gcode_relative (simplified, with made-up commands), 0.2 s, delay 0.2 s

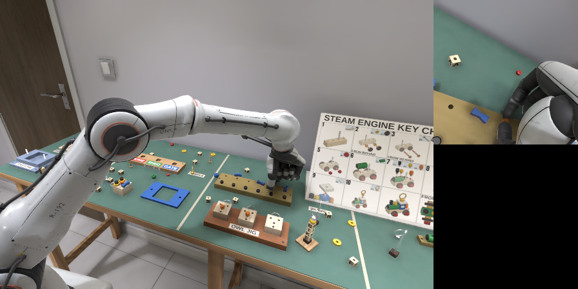R 578 -514 19, -13 5 -99, 92 -36 -14, 0, tips 25 52 153, 26 81 156, 9 62 93, -14 58 84, -30 58 76. Camera -124 -455 530, 87 19 -45, 23 -97 2

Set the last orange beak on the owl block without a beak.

G91 G1 X0.1 Y-0.5 Z6.2 A0.0 B0.0 C0.0 S0.1
M100 (index) 0.1 -1.2 -0.4
M100 (middle) 0.0 1.2 -1.0
M100 (ring) -0.4 1.0 -0.9
M100 (little) -0.3 0.6 -1.0
